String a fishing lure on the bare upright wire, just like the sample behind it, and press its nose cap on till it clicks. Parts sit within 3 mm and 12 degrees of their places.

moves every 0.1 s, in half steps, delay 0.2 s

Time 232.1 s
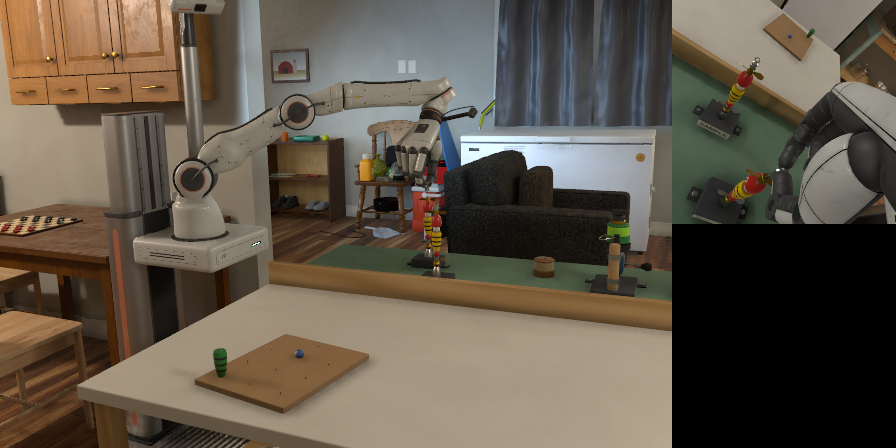C512 R560581722500600500446500416000t524552655i526578657m509563594r486559584l469558576e470526748

R498510498
hold
hold
hold
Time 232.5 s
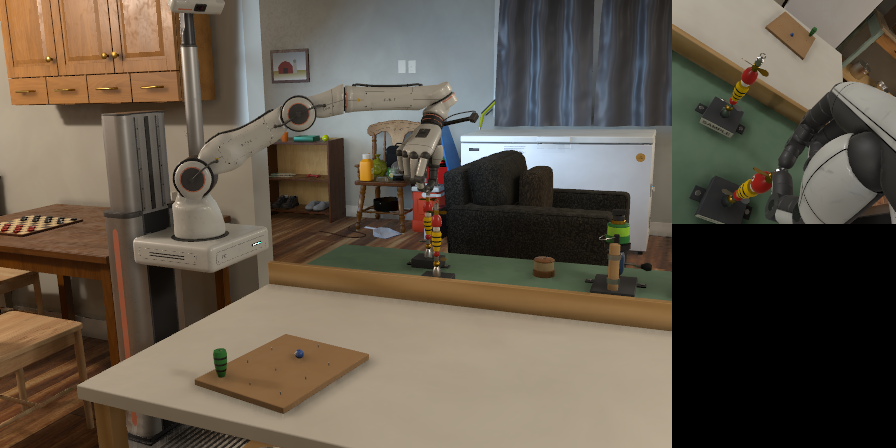C512 R560584721500600500446500416000t524552655i526578657m509563594r486559584l469558576e471527748

R496498500500510500500t501507497i501495498m500500501
R496498500500516500500t502512494i502490495m499500500r500501499
R498502500500512500500t502514493i502488493m500501498r500501497l501501498
R496502500m500501497
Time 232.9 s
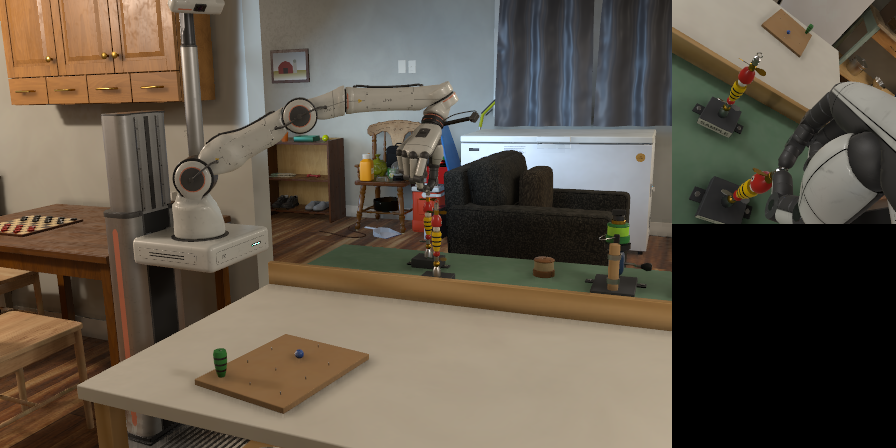C512 R560584721500600500442500419000t524552655i526578657m509562594r486559584l469558576e472529748

R496504500t503514493i503486493m500501497r500501497l500501498
R496506502t502513494i502488494m500501497r500501497l500501498
R496510502t502511495i502490495
R496512502t502513494i502488494r500501498
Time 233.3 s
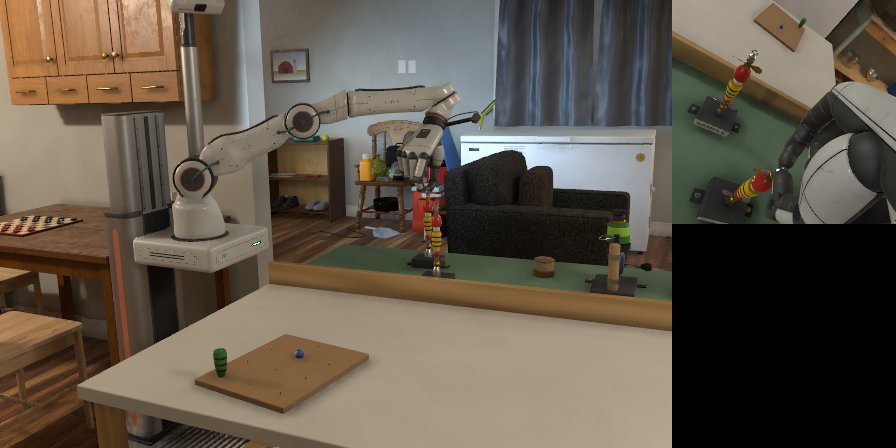C512 R560584722501600500439500421000t524553655i526578657m509564591r486560581l469559574e474533748

R496514502t503514493i503487493
R498516502
R498516502
Rt501514494i501486493
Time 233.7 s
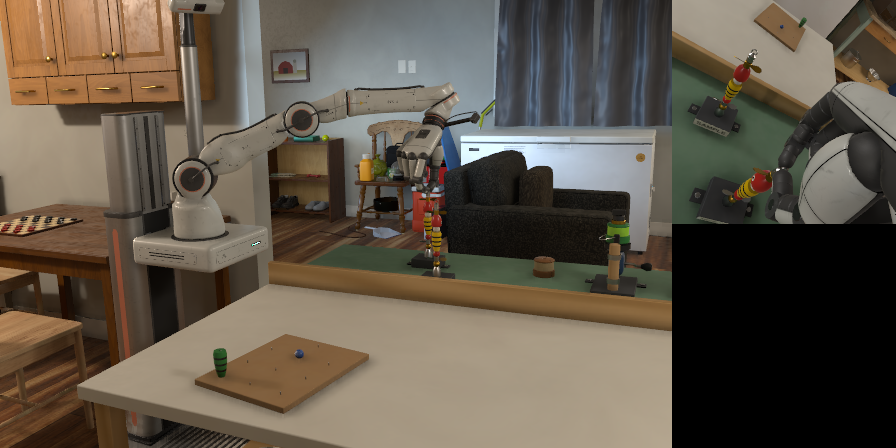C512 R560584722501600500439500421000t525552655i526578657m509564589r486561579l469559572e473532748

hold
hold
hold
R498518502
